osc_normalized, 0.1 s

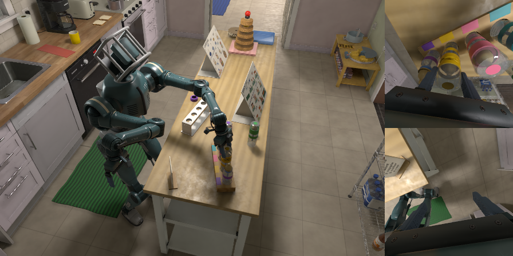R 349 -395 254, 0 -1 -100, 16 -99 1, 110. L 649 68 176, 29 0 -96, 1 100 0, 54. Base. Camera 1091 -897 1297, -42 61 -67, 83 56 0

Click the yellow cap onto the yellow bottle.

[0.000, 0.000, 0.000, 0.000, 0.000, 0.000, -1.00, 0.001, 0.004, -0.023, 0.000, 0.000, 0.000, 0.07, 0.000, 0.000, 0.000]
